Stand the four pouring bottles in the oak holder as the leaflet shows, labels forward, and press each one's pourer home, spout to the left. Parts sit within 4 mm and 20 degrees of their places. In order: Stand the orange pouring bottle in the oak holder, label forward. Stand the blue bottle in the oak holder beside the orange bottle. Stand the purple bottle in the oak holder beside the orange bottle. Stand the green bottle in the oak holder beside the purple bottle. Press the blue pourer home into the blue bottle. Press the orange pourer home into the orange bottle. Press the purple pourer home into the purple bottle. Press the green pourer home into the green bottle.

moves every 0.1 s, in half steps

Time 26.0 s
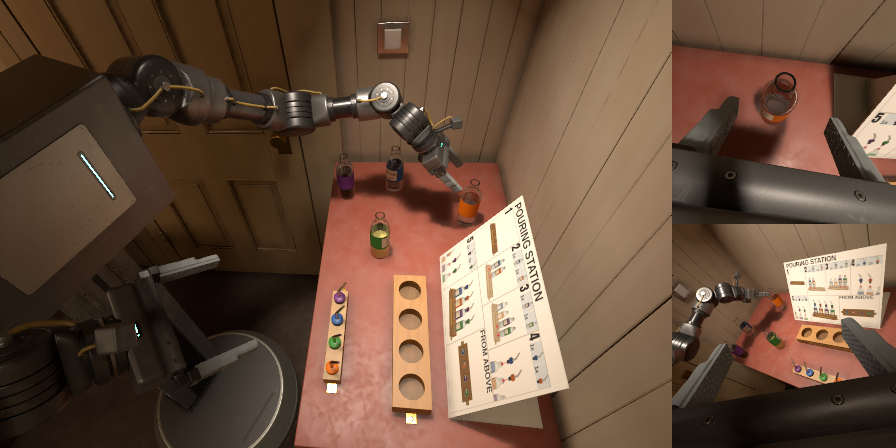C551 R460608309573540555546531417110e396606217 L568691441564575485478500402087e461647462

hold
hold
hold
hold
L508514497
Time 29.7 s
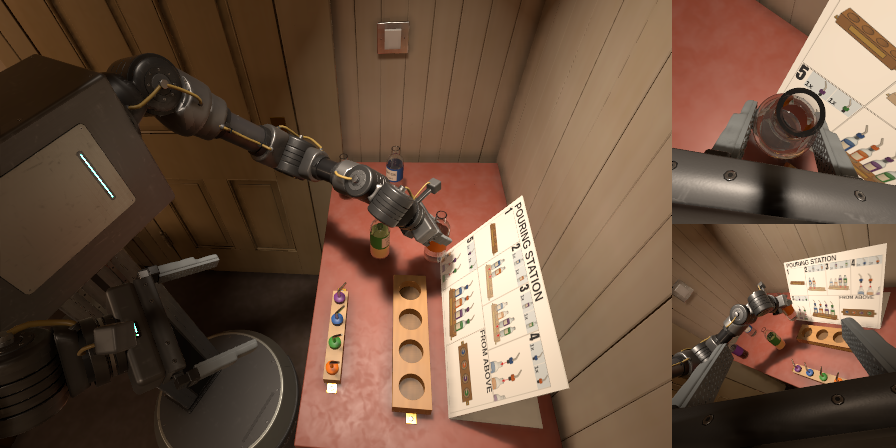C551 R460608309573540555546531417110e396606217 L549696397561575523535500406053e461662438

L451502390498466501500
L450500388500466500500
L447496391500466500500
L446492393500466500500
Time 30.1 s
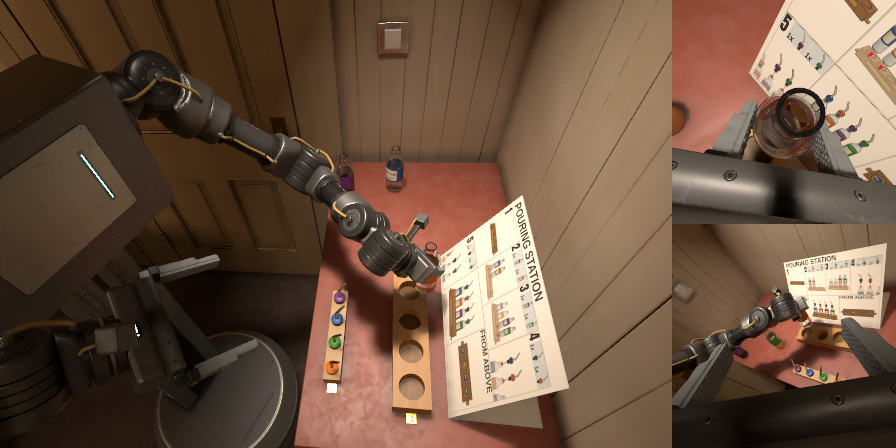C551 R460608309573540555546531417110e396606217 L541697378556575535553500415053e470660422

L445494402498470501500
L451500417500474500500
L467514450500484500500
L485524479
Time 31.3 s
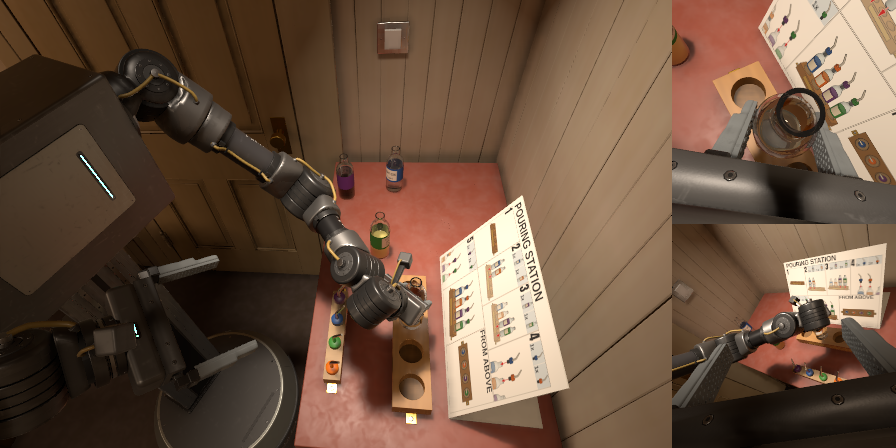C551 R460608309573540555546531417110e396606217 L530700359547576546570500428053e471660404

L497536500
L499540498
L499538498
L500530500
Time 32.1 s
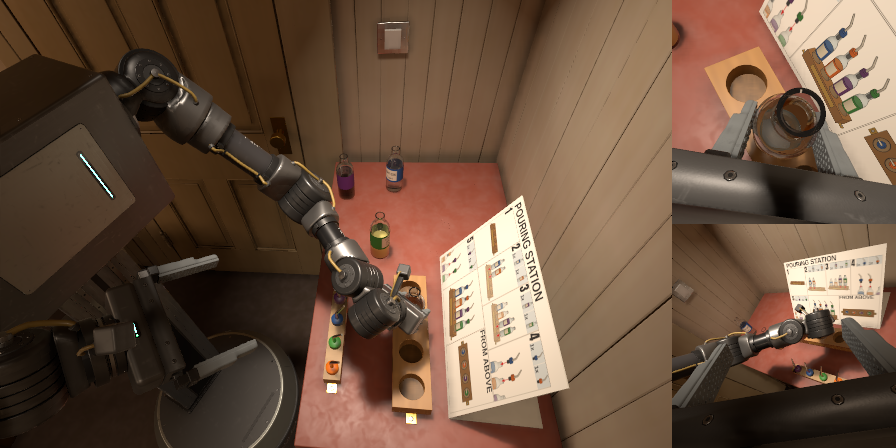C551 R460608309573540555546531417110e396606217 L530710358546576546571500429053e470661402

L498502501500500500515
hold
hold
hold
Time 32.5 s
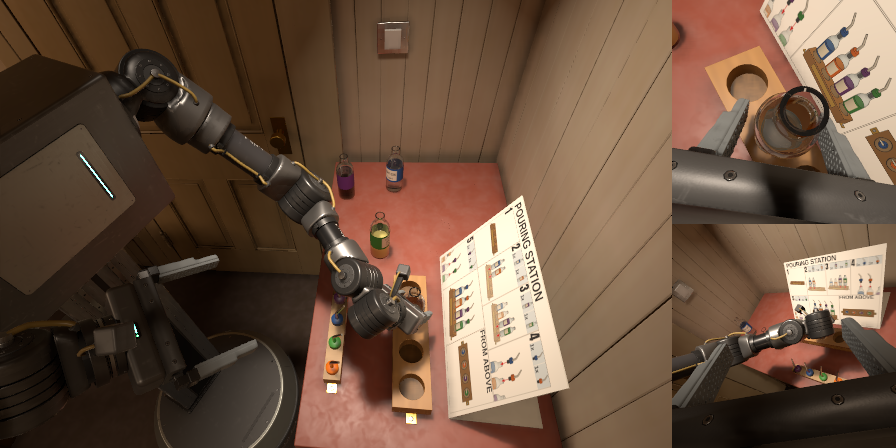C551 R460608309573540555546531417110e396606217 L530711359546576546570500429068e470661403

hold
hold
L493488493
L485476486
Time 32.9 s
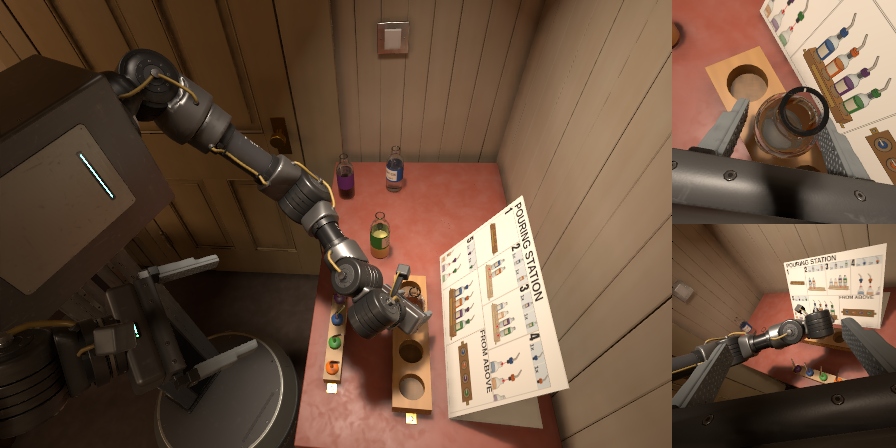C551 R460608309573540555546531417110e396606217 L529710358546576546571500429068e470661402

L473456472
L471442469499502498500
L493436493493504493500
L522442531486508488504
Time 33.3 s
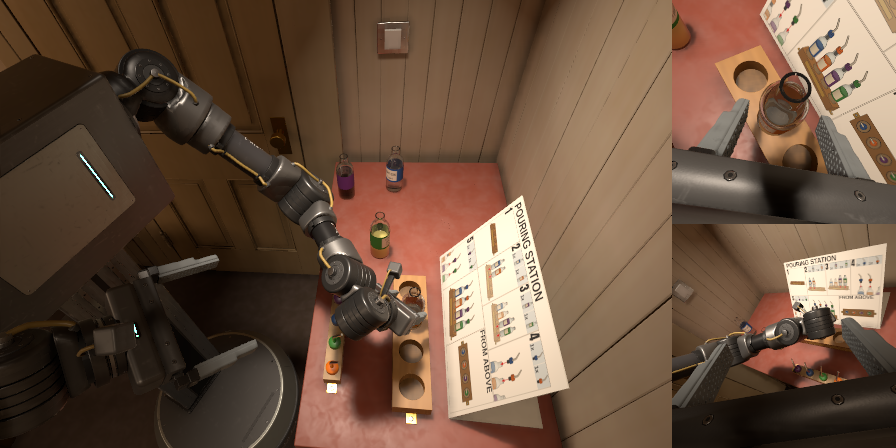C551 R460608309573540555546531417110e396606217 L525700354549576544569497428068e470660402

L546456568485510486500
L553468592488512486506
L548474608497512490500
L534474613507512493500
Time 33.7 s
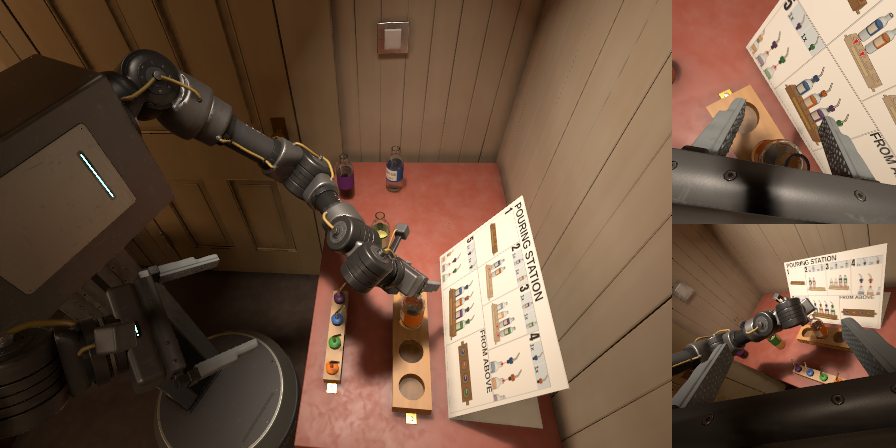C551 R460608310573540555546531417110e396606217 L535693370558574534563486424074e470659421

L521474615515510497500e489484599
L513474616519510499504e484482595
L511474620520510501500e480480593
L507476620521510502500
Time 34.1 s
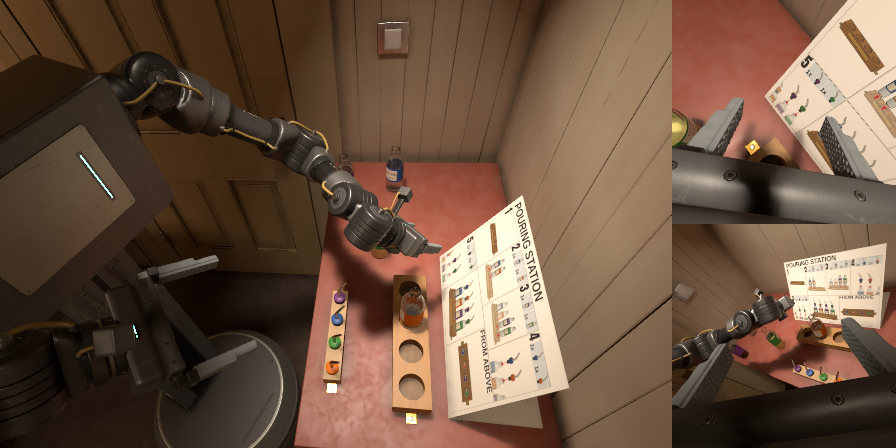C551 R460608309573540555546531417110e396606217 L538688393561569538557494418078e467656440

L502478624521508502500
L498478622521506502504
L492482621518504502500
L488488619516502501500
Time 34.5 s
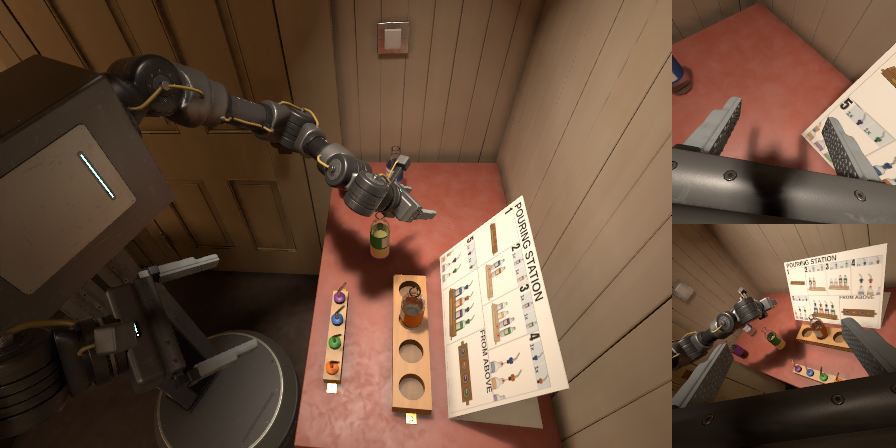C551 R460608309573540555546531417110e396606217 L538683417562565544553506415082e460652457

L481494619511500502500
L477500619507496503500
L469508615500492503500
L462514613494488502503
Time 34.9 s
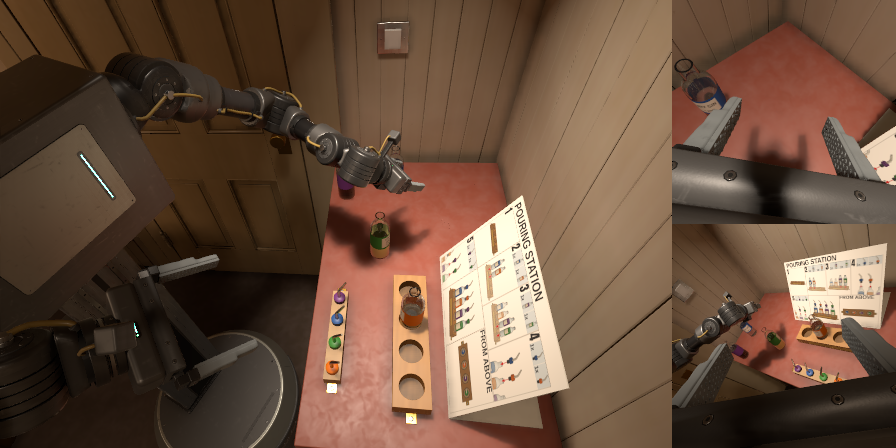C551 R460608309573540555546531417110e396606217 L534683440560564548554511417082e447650470

L454520608488486501500
L450524606487484499500
L452526598487484499500
L456524587487484499500
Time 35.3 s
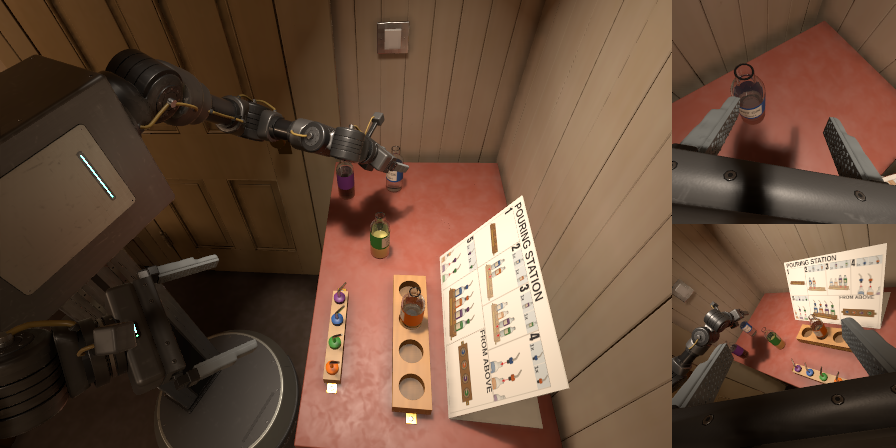C551 R460608309573540555546531417110e396606217 L526687459556568548561505421085e426658472

L467518565490488500500
L478512542493492500500
L489506520
hold
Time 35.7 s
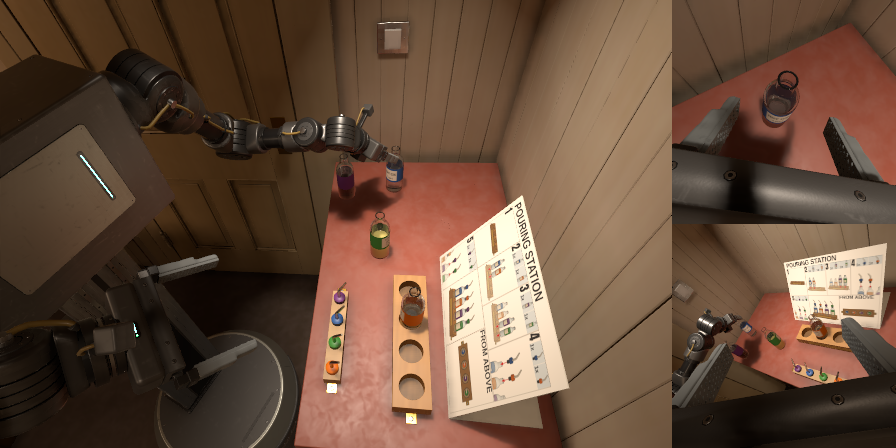C551 R460608309573540555546531417110e396606217 L519691471553571547566500425085e416666464

hold
hold
hold
hold
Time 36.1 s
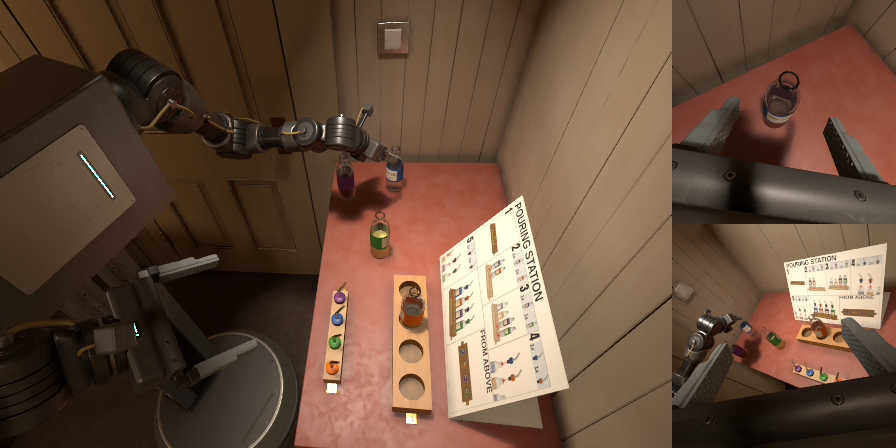C551 R460608309573540555546531417110e396606217 L519690471553571547566500425085e417666465

L500500497
hold
hold
hold
L505508504
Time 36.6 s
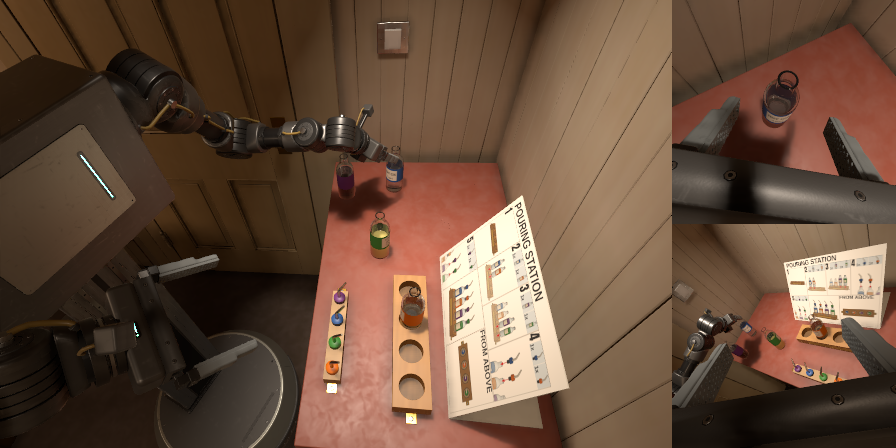C551 R460608309573540555546531417110e396606217 L520691471553571547566500425085e417666465

L510520507
L519536516e510496503
L523550523500500500497e513496501
L530560528e519498499
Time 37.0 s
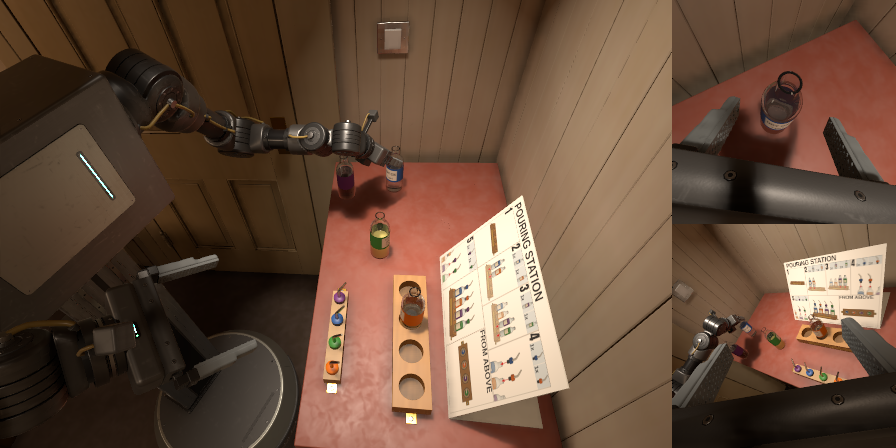C551 R460608309573540555546531417110e396606217 L523698474553571547566500425085e418665465

L534566530e522498497
L534562530499500498491e525500494
L529554526499500498488e524502493
L521538519e520502493
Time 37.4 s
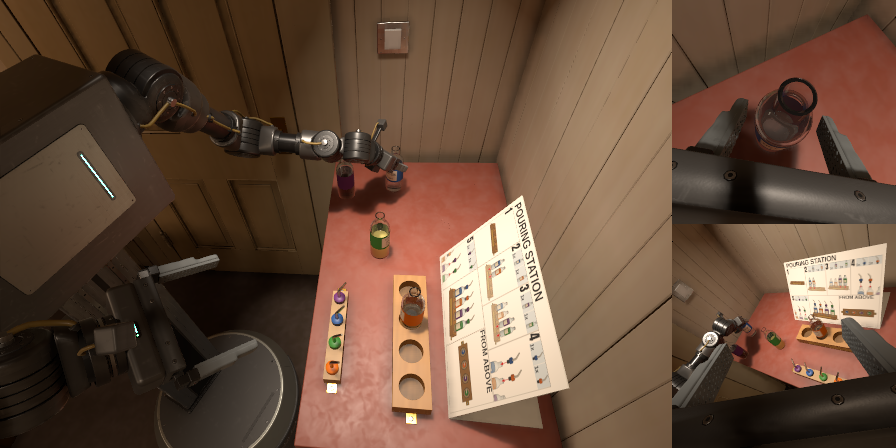C551 R460608309573540555546531417110e396606217 L530710480553571547567500425070e423665465

L514524512e515502494
L507510507e509500496
Le503500498
hold
L500500500500500500472
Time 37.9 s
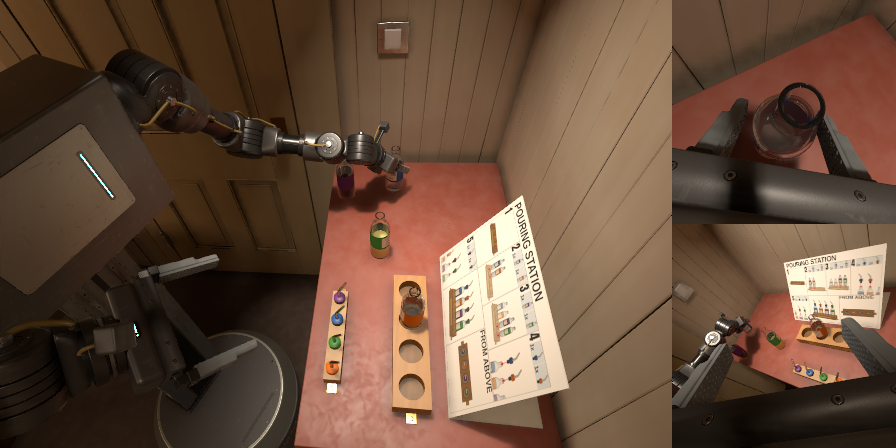C551 R460608309573540555546531417110e396606217 L531712481553571547566499425070e425665464

hold
L500500500
hold
hold
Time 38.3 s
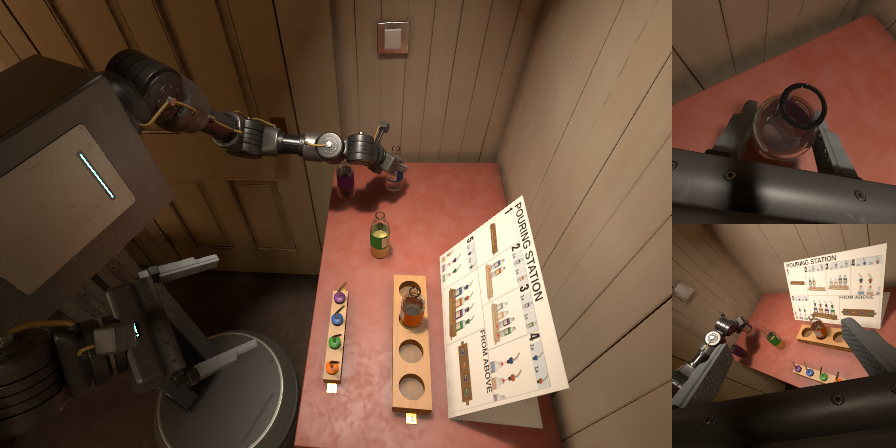C551 R460608309573540555546531417110e396606217 L531712481553571547566499425053e425665464

hold
hold
hold
L500484500
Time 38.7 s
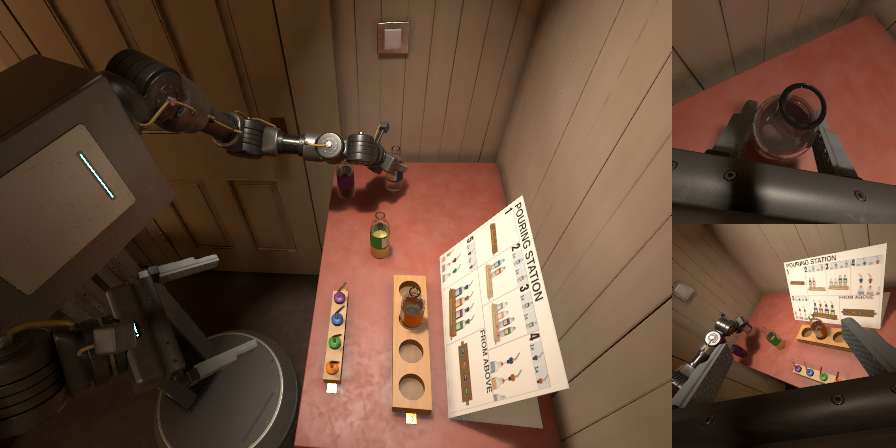C551 R460608309573540555546531417110e396606217 L531712481553571547566499425053e425665464

L499468496
L504450475500506500500
L508444445500514500500
L515454411502524499500e505508487
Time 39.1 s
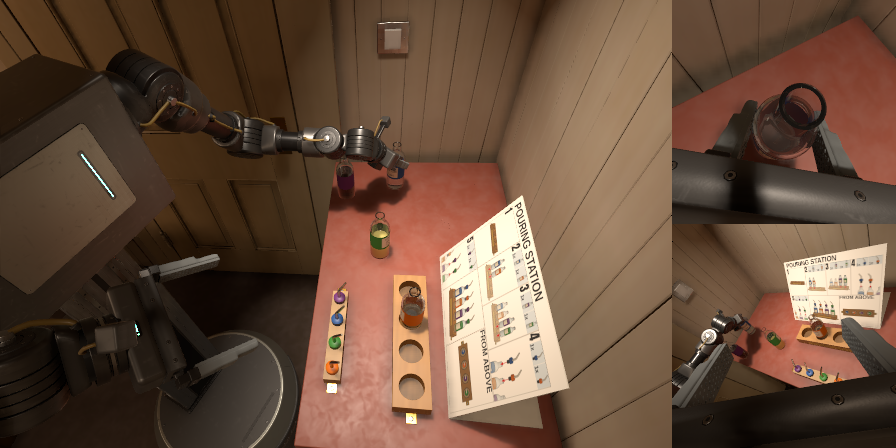C551 R460608310573540555546531417110e396606217 L532705477555571544563500423053e425665464

L518472387502530499500
L517484372500534500500
L515484372500536500500
L509486371500536500500e511516475
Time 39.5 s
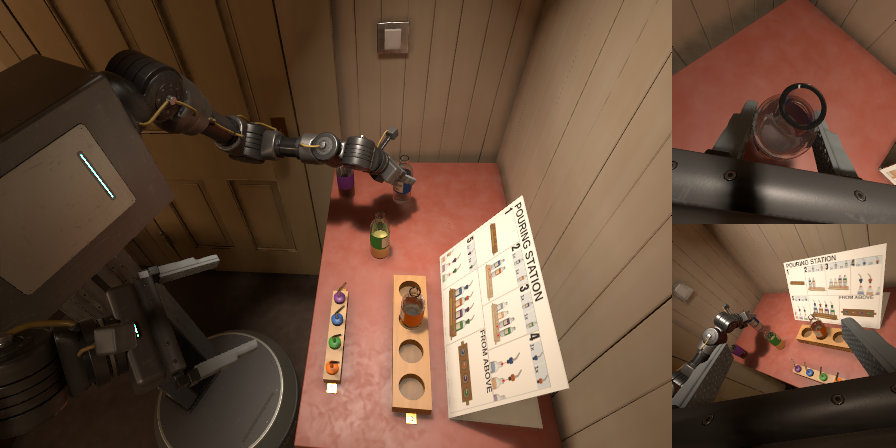C551 R460608309573540555546531417110e396606217 L535700453563571532545500411053e427667460

L503484370499536498500e511516470
L499484368499536498500e513518466
L499482368500536500500
L498486369500536500500
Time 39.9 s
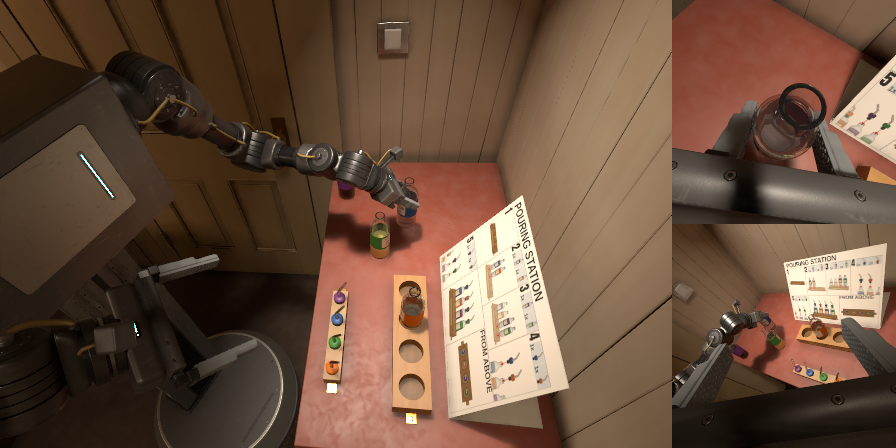C551 R460608309573540555546531417110e396606217 L536698431569570518525500403053e430670455

L499484371500536500500
L496486370500536500500e519520447
L493488370500534500500e520520442
L491490369497534500500
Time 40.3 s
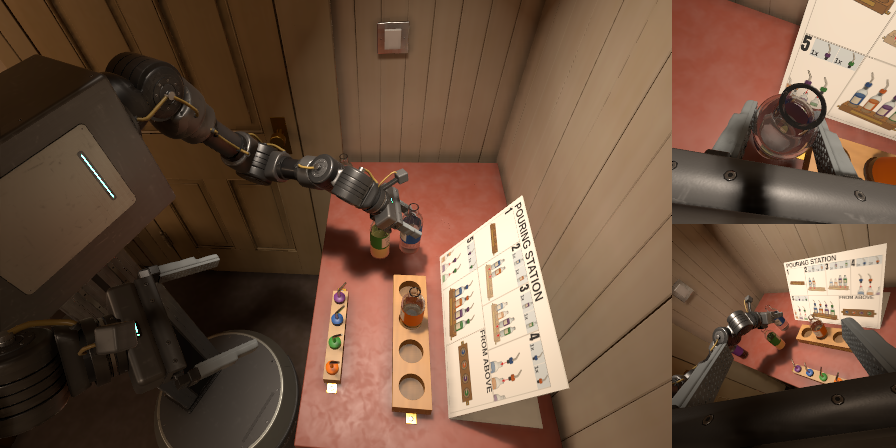C551 R460608309573540555546531417110e396606217 L535695403571571500499501400053e434673445

L491492369497534500500
L492500381500532500500
L491510398500528500500e522504465
L492522437500518500500e511502485
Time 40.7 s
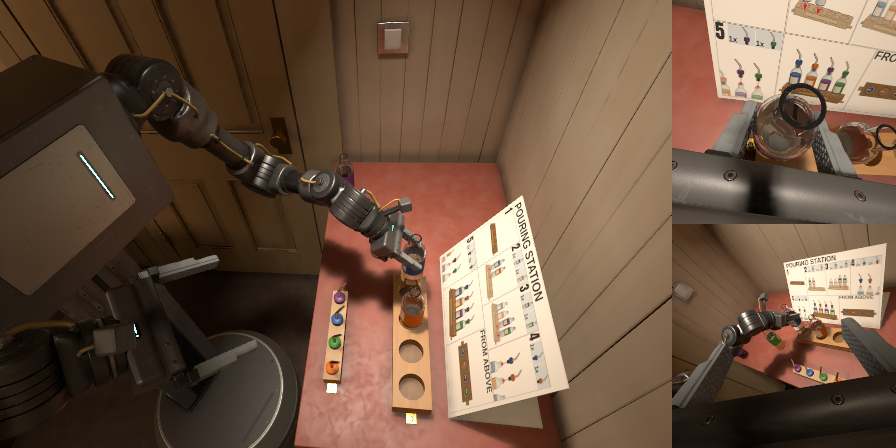C551 R460608309573540555546531417110e396606217 L534695381569571486480500402053e439675436

L494528475e501498502
L498520497
hold
hold
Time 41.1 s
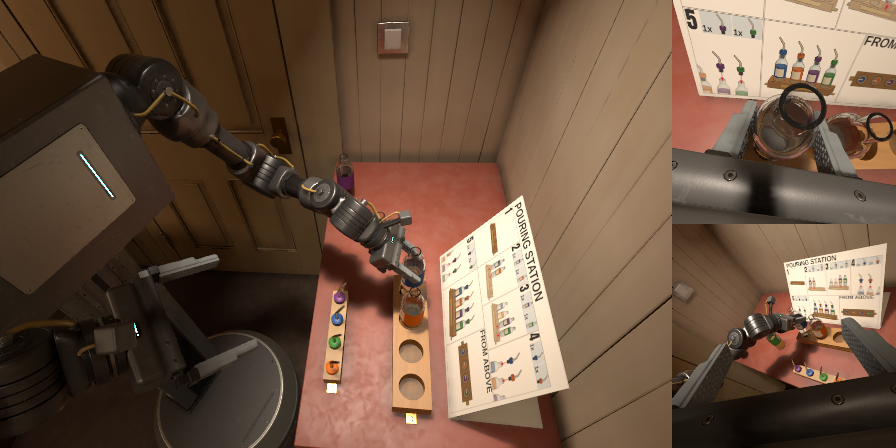C551 R460608309573540555546531417110e396606217 L533699375568571482474500403053e440674437

hold
L498510501500502500500
L496524501
L497536502
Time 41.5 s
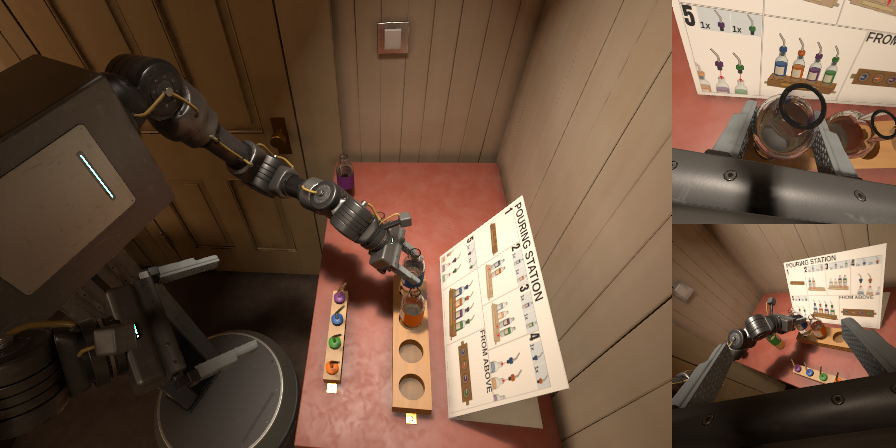C551 R460608309573540555546531417110e396606217 L533702375568571481473500404053e439674438

L497542502
L498538501
L497532500
L500518500
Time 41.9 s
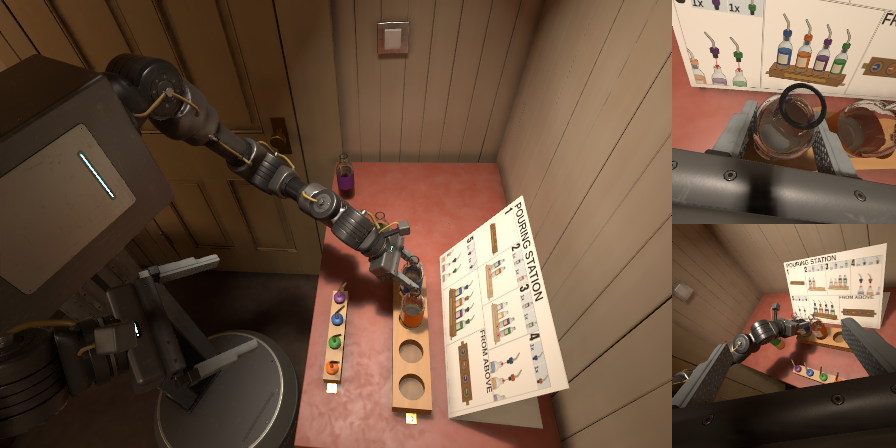C551 R460608309573540555546531417110e396606217 L533709376568571481473500404053e439673439

hold
L498502501
hold
hold
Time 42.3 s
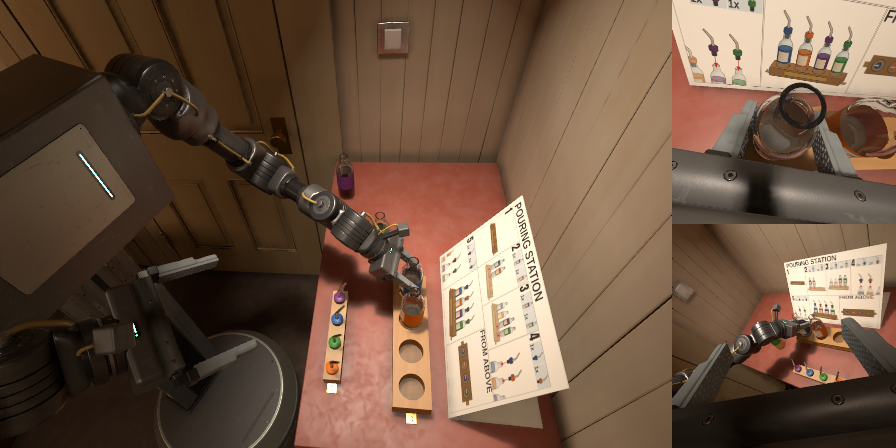C551 R460608309573540555546531417110e396606217 L533710376569570481473500404053e439673440

L500500500500500500500 B500500500
hold
hold
hold
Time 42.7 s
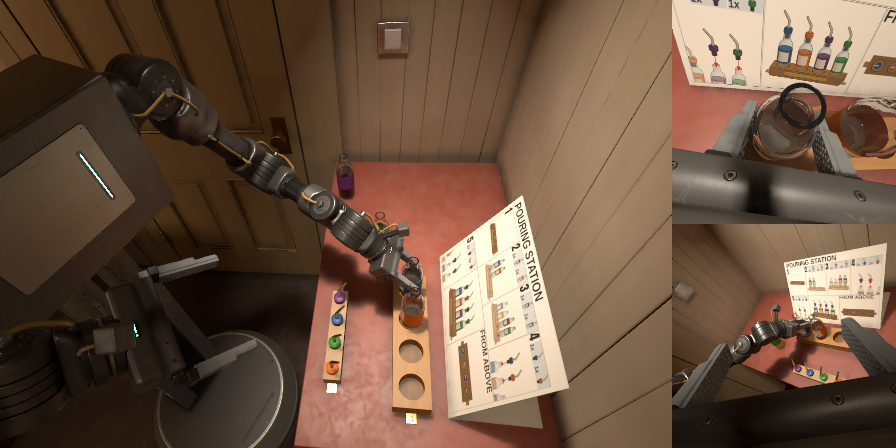C551 R460608309573540555546531417110e396606217 L533710376569570481473500404053e439673440

L500500500500500500515
hold
hold
hold
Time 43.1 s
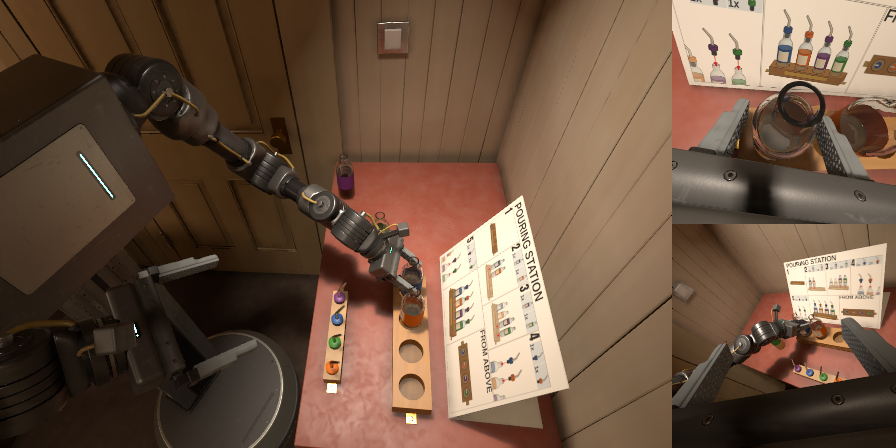C551 R460608309573540555546531417110e396606217 L533710376569570481473500404068e439673440

hold
hold
hold
hold
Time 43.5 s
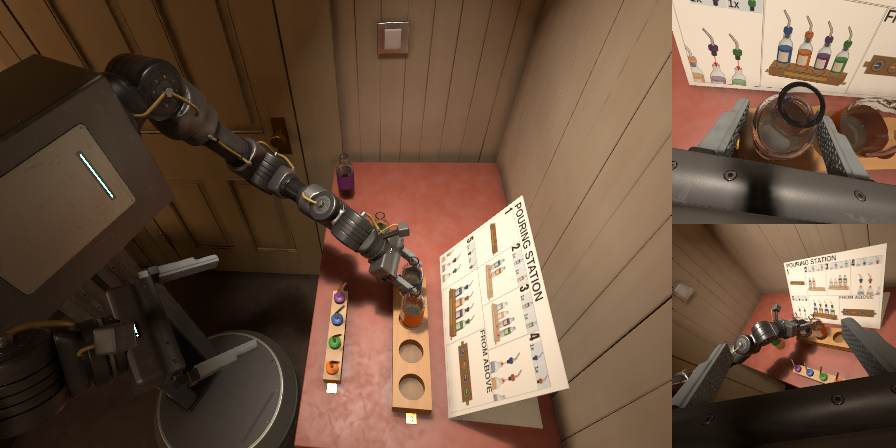C551 R460608309573540555546531417110e396606217 L533710376569570481473500404068e439673440

hold
L498500501501500502500
hold
hold
L490490503
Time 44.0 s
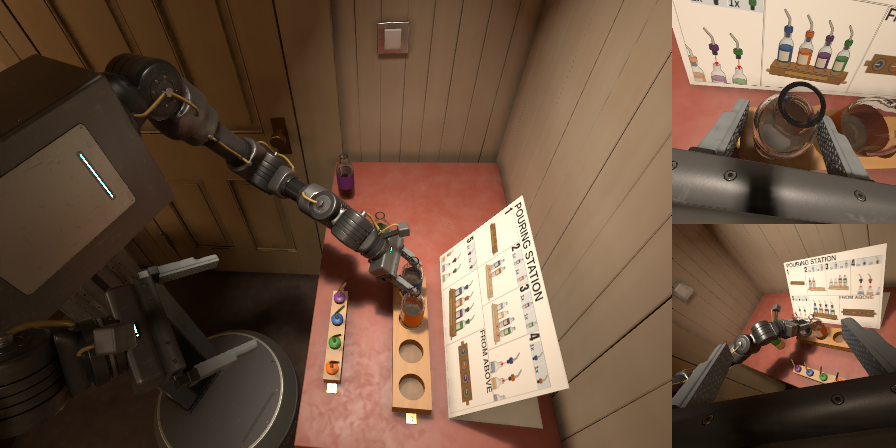C551 R460608309573540555546531417110e396606217 L533710376568571481473500404068e439673440

L477478506
L459458512
L447444515
L454442525501502502500e465506513
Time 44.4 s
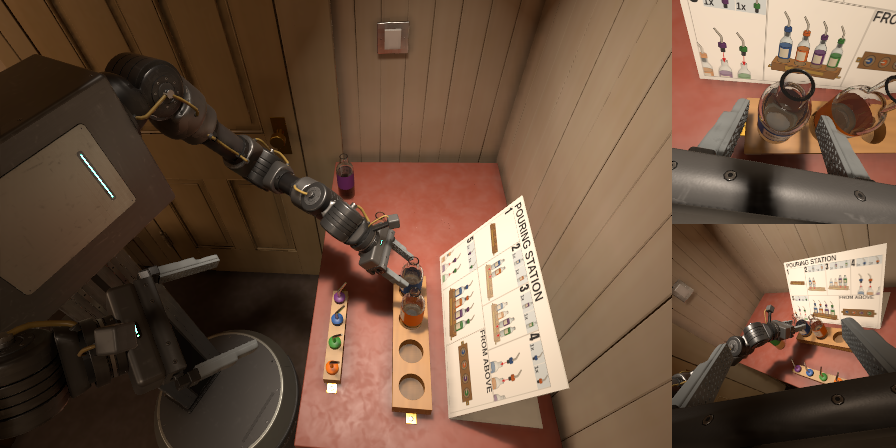C551 R460608309573540555546531417110e396606217 L526703378568571481473500404068e435673444

L472450532504504502500e469514490
L485454538504504502500e477520465
L491460539505504504504e497520451
L497464541507504503500e529508455
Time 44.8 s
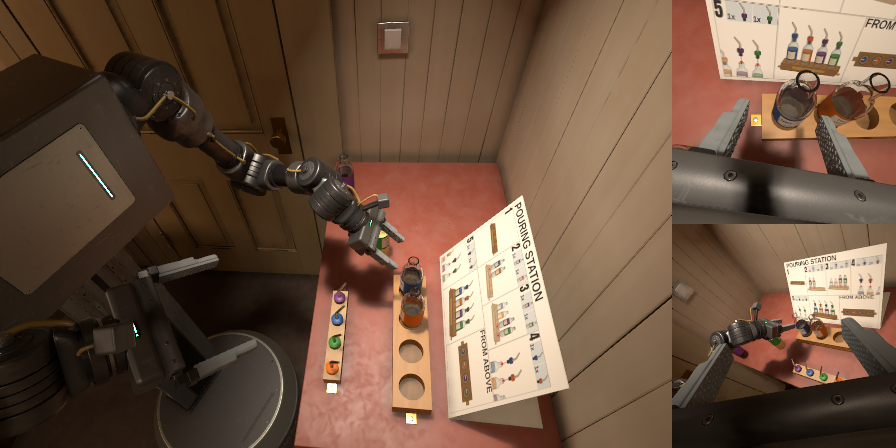C551 R460608309573540555546531417110e396606217 L522693384567572481471502404068e431676439

L501466543507504503500e564484489
L502466545507504503500e594440563
L504468547506504505500e601402615
L502468558509504509500e602364641
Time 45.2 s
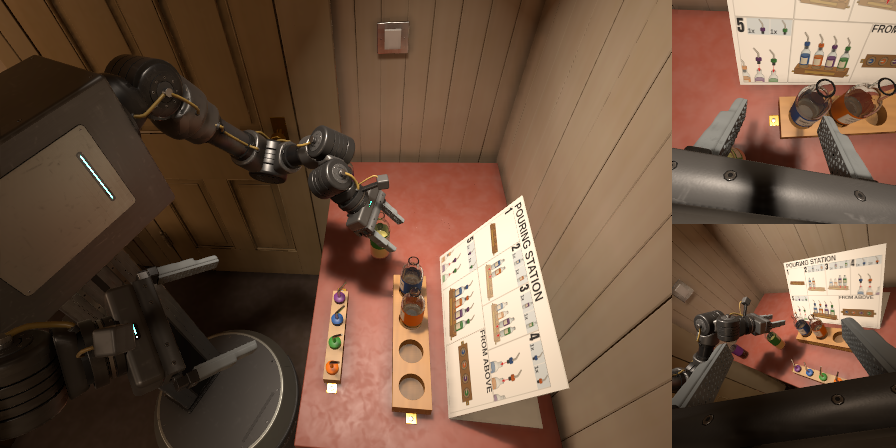C551 R460608309573540555546531417110e396606217 L522686393566573482468506405072e445667448

L498460570510506510500e590346634
L493452581511506512505e570340622
L484448592512506516500e545330612
L476448598511504522507e524318606
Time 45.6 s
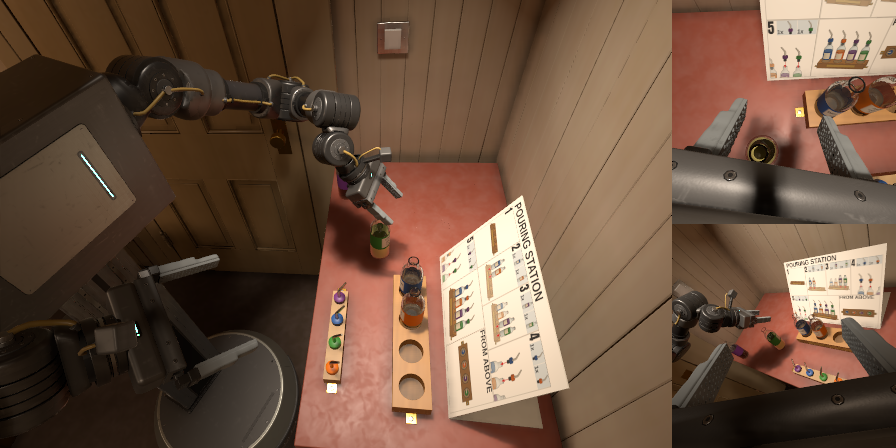C551 R460608309573540555546531417110e396606217 L521677407560579485464510407077e459637472

L473460586511502522500e509342582
L474476563506502518500e497376551
L476488549504500517500e493396539
L478488545505500514500e496376530
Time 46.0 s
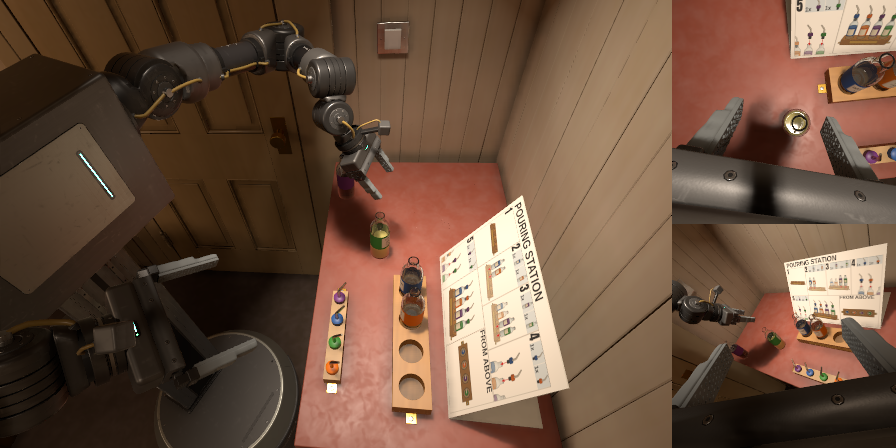C551 R460608309573540555546531417110e396606217 L515672421550586489462510408079e459611485

L478488542505500514500e510318517
L472492544503502515503e517276490
L467496553503502515500e508302477
L465500562502502513500e489364481
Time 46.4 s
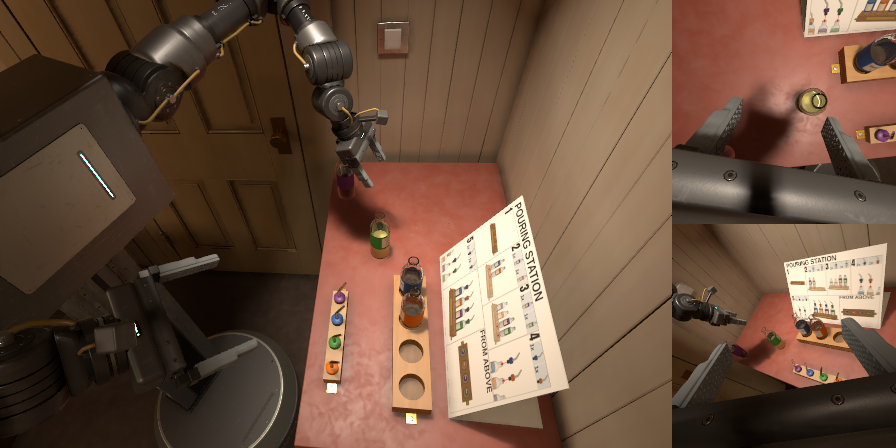C551 R460608309573540555546531417110e396606217 L511670429542590491460509409081e461574485

L461506569502502513500
L452520588499504513500
L444532601498508511500
L442542605496512505500
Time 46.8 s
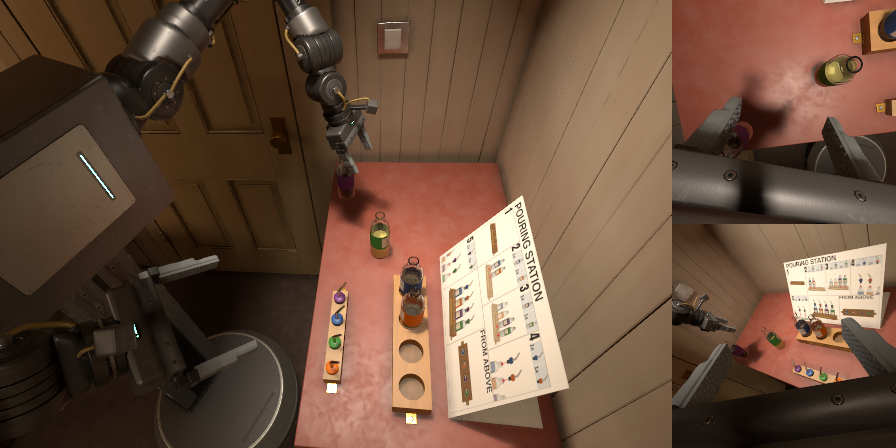C551 R460608309573540555546531417110e396606217 L502674446533594490457506410082e454560485

L443548599494512502503
L443554597493512500500
L447556594494512499500
L452554588494512499500
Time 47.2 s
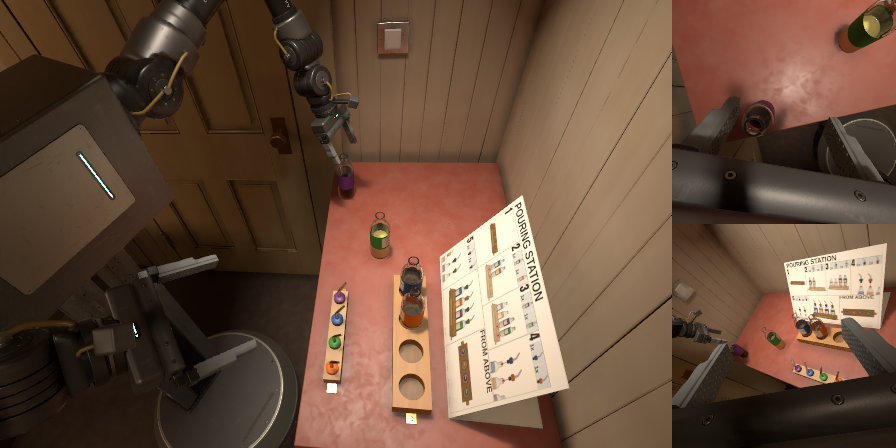C551 R460608309573540555546531417110e396606217 L491684465532593484449502414085e449560488

L460544575494510499500
L469532554496508498500
L479520532
L490508514500502500500
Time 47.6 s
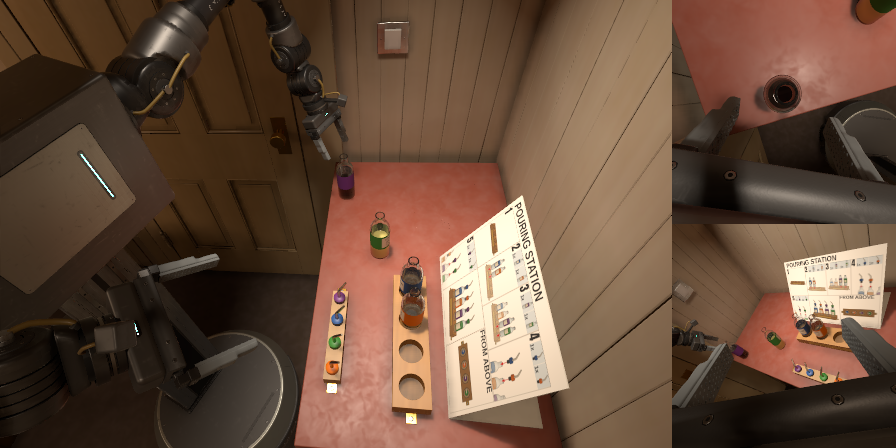C551 R460608310573540555546531417110e396606217 L485691477532593479444500417085e449564490

hold
hold
hold
L503514498
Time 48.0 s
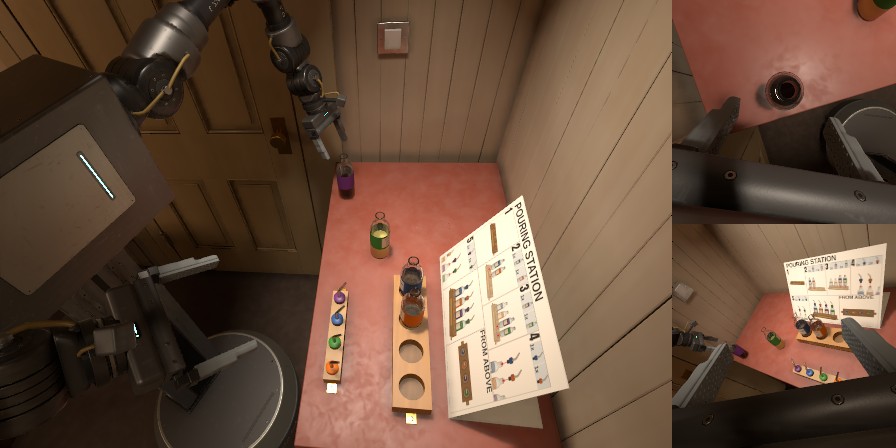C551 R460608309573540555546531417110e396606217 L484691477531593479444500417085e449564490

L508530494
L515554487
L521570485500500500490
L523580481
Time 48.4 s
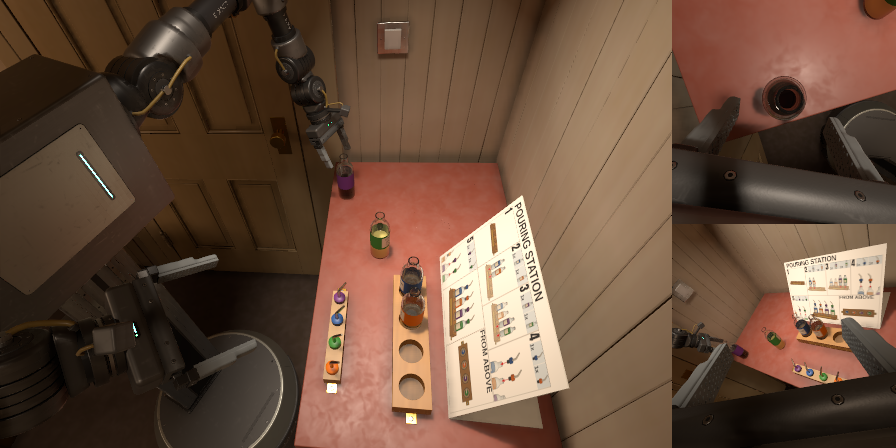C551 R460608309573540555546531417110e396606217 L487700475531593479444500417083e451574491

L523576484500500500487
L518560487
L513540491
L507518495
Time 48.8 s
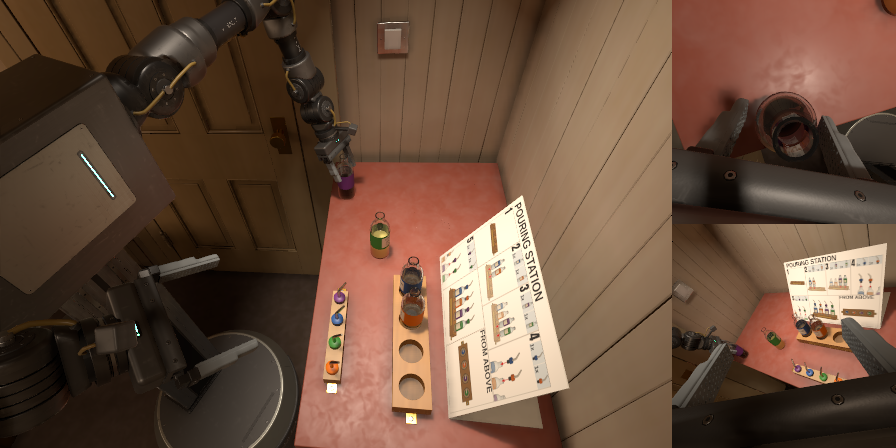C551 R460608309573540555546531417110e396606217 L491712473531593478444499417070e453587491

hold
hold
L500500500500500500472
L500500500
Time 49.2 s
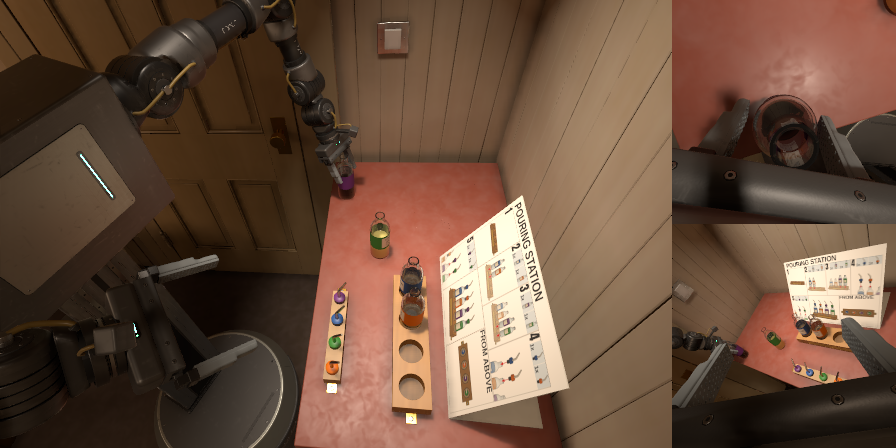C551 R460608309573540555546531417110e396606217 L491713473531593479444500417060e454587491

hold
hold
hold
hold
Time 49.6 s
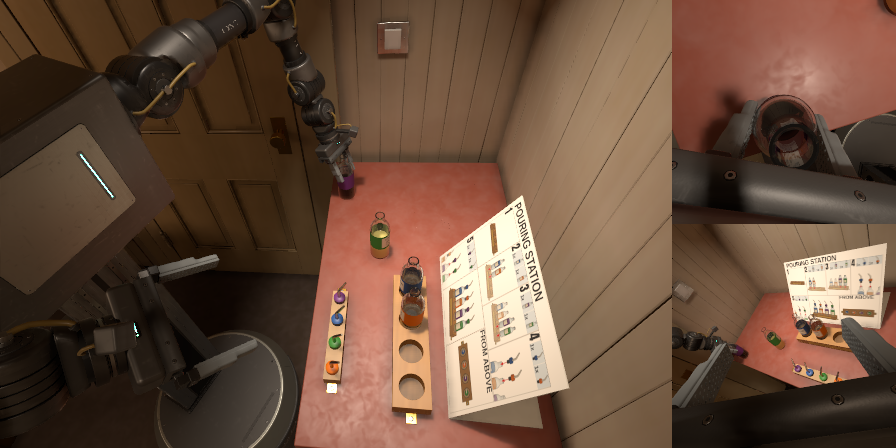C551 R460608309573540555546531417110e396606217 L491713473531593479444500417053e454588491

L500484500
L499468498500498500500
L498450484502490499500
L495446465500480500500
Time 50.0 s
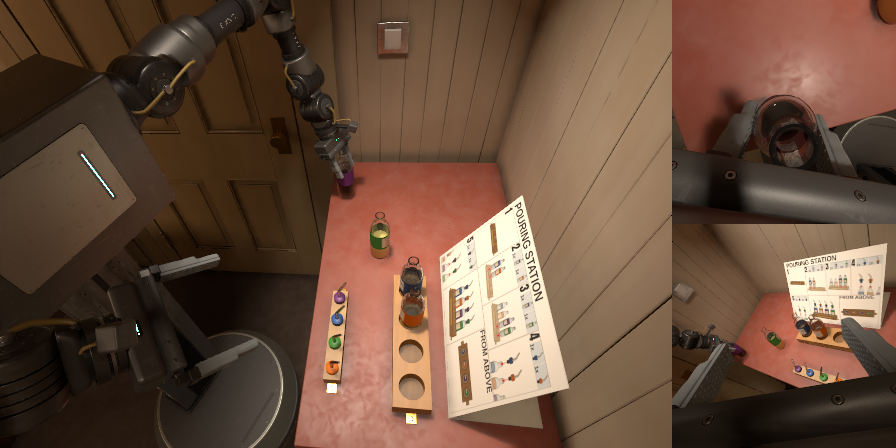C551 R460608310573540555546531417110e396606217 L491709472531593480446500416053e453583491

L493458446500470500500
L491476435500462500500
L492490427499458498500
L494494423500458500500
